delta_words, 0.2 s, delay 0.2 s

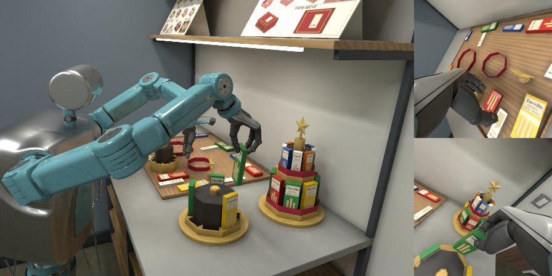R 113 307 824, -5 98 17, 97 1 24, 11, tips 15 34 124, 22 60 125, 4 61 125. L -64 447 1119, -9 97 -23, 11 -22 -97, 61, tips 15 -9 124, 21 -85 126, 4 -85 126. Base. Camera 568, 1 32 95, 100 -3 0

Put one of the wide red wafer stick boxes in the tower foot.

R right 23 down 15 near 9 tipnear 7 cw 16 tipright 1 close 11t501510497i499493497m500496498 L left 1 down 35 away 24 tipaway 8 ccw 13 tipleft 6 open 1t500501500i500500500m500500500 B500500500
